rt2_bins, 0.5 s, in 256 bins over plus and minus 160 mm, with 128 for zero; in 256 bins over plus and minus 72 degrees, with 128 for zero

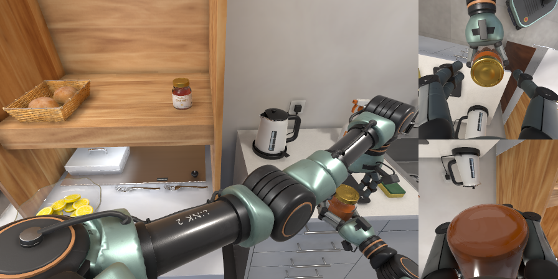R 697 108 209, 45 89 1, -89 45 0, 0, tips 0 -9 134, 12 7 135, -12 8 135. L 673 67 293, -1 -1 -100, -81 58 0, 89, tips 0 54 146, 12 -53 147, -12 -52 147. Camera 121 60 763, 59 55 -59, 68 -73 0

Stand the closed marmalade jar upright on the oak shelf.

0 128 128 128 128 128 128 255 128 128 128 128 128 128 128 128 128 128 130 125 92 148 202 75 128 128 128 128 128 128 128 128 128
